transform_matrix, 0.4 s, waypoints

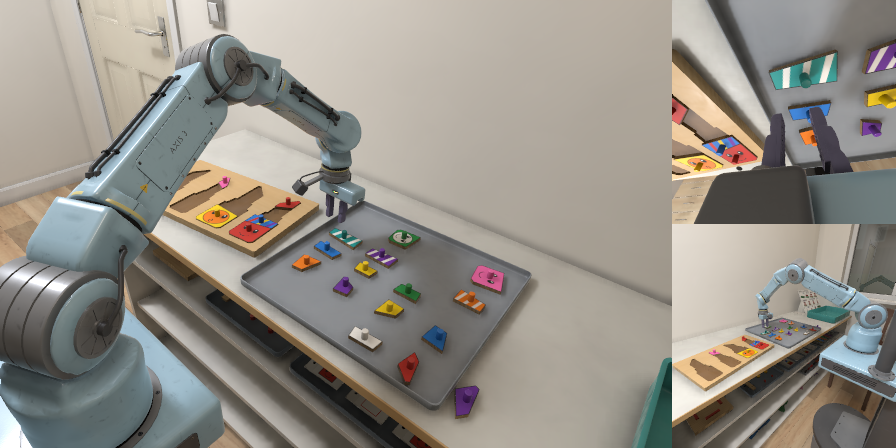R 669 127 79, -6 0 -100, -1 -100 0, 26. Base. Camera -11 -458 637, 64 54 -55, 66 -75 4
matrix: 0.998 -0.007 -0.057 0.669 -0.007 -1.000 -0.002 0.127 -0.057 0.003 -0.998 0.079; gripper: 0.026
base: 0.000 0.000 0.000

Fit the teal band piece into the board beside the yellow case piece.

matrix: 0.998 0.060 -0.009 0.681 0.060 -0.998 -0.005 0.106 -0.010 0.005 -1.000 0.058
